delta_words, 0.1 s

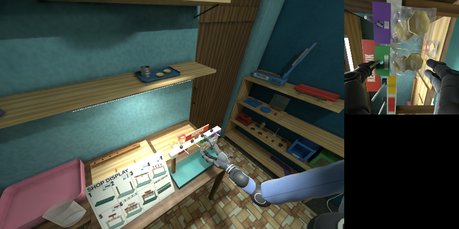R 216 681 539, -52 5 85, 3 100 -4, 128, tips 0 -77 177, 15 73 178, -15 73 178. Base. Head -11 37. Camera 909, 0 61 79, 100 1 0

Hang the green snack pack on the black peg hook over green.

R right 0 close 15t500502500i500498500m500498500 B500500500
